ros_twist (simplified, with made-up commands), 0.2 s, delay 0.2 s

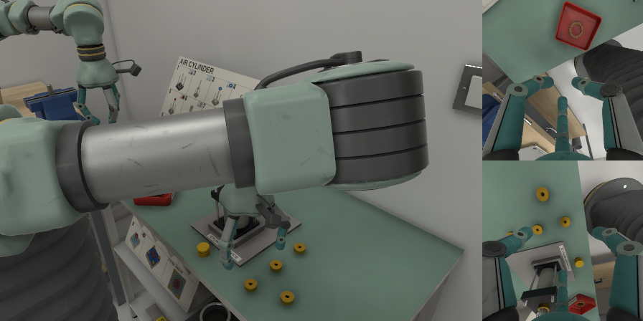R 428 -219 101, -1 0 -100, -66 75 0, 103, tips 0 -60 147, 51 30 147, -51 30 147. L 411 259 219, -1 0 -100, 0 -100 0, 34, tips 0 25 146, 21 -13 147, -22 -13 147. Base. Camera 81 -571 566, 60 63 -50, 71 -70 -3

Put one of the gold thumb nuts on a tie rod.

right_twist: {linear: {x: -0.018, y: -0.025, z: -0.060}, angular: {x: 0.00, y: 0.02, z: 0.25}}
right_gripper: {position: 0.103}
right_thumb: {thumb_x: 0.000, thumb_y: 0.000, thumb_z: 0.000}
right_index: {index_x: 0.000, index_y: 0.000, index_z: 0.000}
right_middle: {middle_x: 0.000, middle_y: 0.000, middle_z: 0.000}
left_twist: {linear: {x: 0.000, y: 0.000, z: 0.000}, angular: {x: 0.00, y: 0.00, z: 0.00}}
left_gripper: {position: 0.034}
left_thumb: {thumb_x: 0.000, thumb_y: 0.000, thumb_z: 0.000}
left_index: {index_x: 0.000, index_y: 0.000, index_z: 0.000}
left_middle: {middle_x: 0.000, middle_y: 0.000, middle_z: 0.000}
cmd_vel: {linear: {x: 0.000, y: 0.000}, angular: {z: 0.00}}
